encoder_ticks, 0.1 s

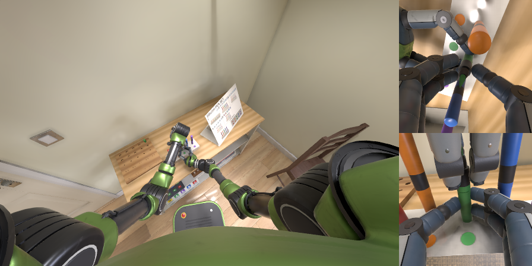R joints -19 3 53 113 -54 -37, 542 48 66, 88 46 -11, 46 -89 0, 7, tips 0 -13 144, 12 12 146, -12 12 146. L joints -24 14 83 -29 -82 -117, 548 51 110, -9 -7 -99, 78 61 -12, 15, tips 0 16 145, 12 -16 147, -12 -16 147. Torso joints 747. Base. Camera 103 -11 939, 53 -8 -84, -15 -99 0
1829,2078,2646,3329,1433,1631,7,0,-13,144,12,12,146,-12,12,146,1770,2211,2992,1714,1121,714,15,0,16,145,12,-16,147,-12,-16,147,747,0,0,2048

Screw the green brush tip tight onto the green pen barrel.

1829,2077,2647,3329,1433,1632,0,0,10,132,12,-7,138,-12,-10,135,1762,2250,2938,1664,965,989,8,0,12,145,12,-12,147,-12,-11,147,747,0,0,2048
